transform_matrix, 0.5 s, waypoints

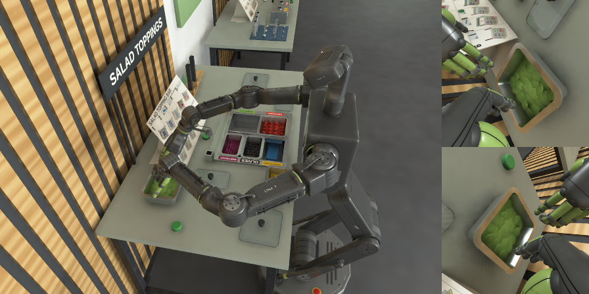R 659 27 988, 47 -31 -82, 15 95 -28, 96, tips 15 -11 124, 21 102 126, 4 104 125, -12 105 122, -28 103 103. L 657 231 985, 47 33 -82, -18 94 28, 96, tips 15 10 124, 21 -101 126, 4 -104 125, -13 -105 121, -28 -103 103. Base. Camera 155 1006 2019, 20 -70 -68, -97 -23 -5
right matrix: -0.869 0.153 0.471 0.659 -0.003 0.949 -0.315 0.027 -0.495 -0.275 -0.824 0.988; gripper: 0.096; thumb: 0.015 -0.011 0.124; index: 0.021 0.102 0.126; middle: 0.004 0.104 0.125; ring: -0.012 0.105 0.122; little: -0.028 0.103 0.103
left matrix: -0.865 -0.183 0.467 0.657 -0.019 0.942 0.335 0.231 -0.501 0.281 -0.818 0.985; gripper: 0.096; thumb: 0.015 0.010 0.124; index: 0.021 -0.101 0.126; middle: 0.004 -0.104 0.125; ring: -0.013 -0.105 0.121; little: -0.028 -0.103 0.103
base: 0.000 0.000 0.000

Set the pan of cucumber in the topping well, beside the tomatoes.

right matrix: -0.856 0.159 0.492 0.671 -0.003 0.950 -0.312 0.037 -0.517 -0.269 -0.812 0.988; index: 0.021 0.104 0.125
left matrix: -0.852 -0.190 0.488 0.668 -0.016 0.941 0.339 0.243 -0.523 0.281 -0.804 0.986; index: 0.021 -0.104 0.125; middle: 0.004 -0.105 0.125; little: -0.028 -0.104 0.103
